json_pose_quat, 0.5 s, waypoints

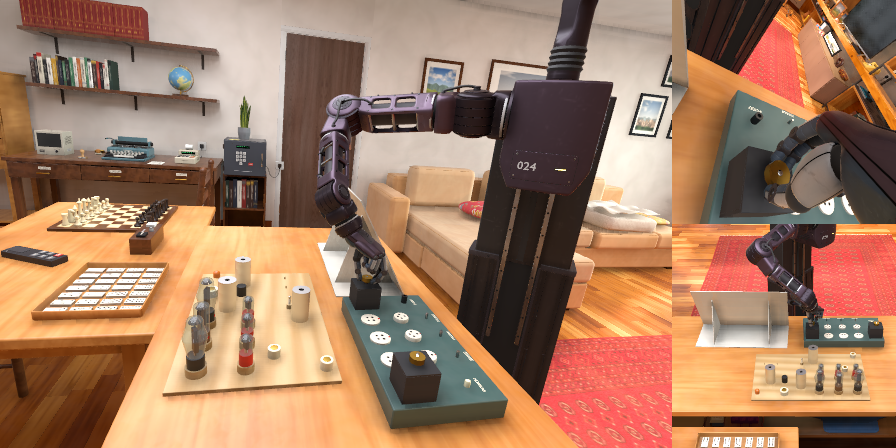R 278 -313 911, 0 -1 -100, -22 97 -1, 19, tips 10 22 105, 20 54 105, 5 53 105, -8 36 47, -18 35 43. Base. Camera 1006 -31 1259, -85 -44 -28, -48 87 8
{"arm": {"position": [0.278, -0.313, 0.911], "rotation": [0.001, -0.113, 0.994, -0.003], "gripper": 0.019, "thumb": [0.010, 0.022, 0.105], "index": [0.020, 0.054, 0.105], "middle": [0.005, 0.053, 0.105], "ring": [-0.008, 0.036, 0.047], "little": [-0.018, 0.035, 0.043]}, "base": [0.000, 0.000, 0.000]}

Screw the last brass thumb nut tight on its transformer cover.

{"arm": {"position": [0.277, -0.312, 0.911], "rotation": [0.001, -0.106, 0.994, -0.001], "gripper": 0.030, "thumb": [0.012, 0.018, 0.104], "index": [0.020, 0.059, 0.105], "middle": [0.005, 0.060, 0.105], "ring": [-0.008, 0.036, 0.052], "little": [-0.018, 0.033, 0.048]}}
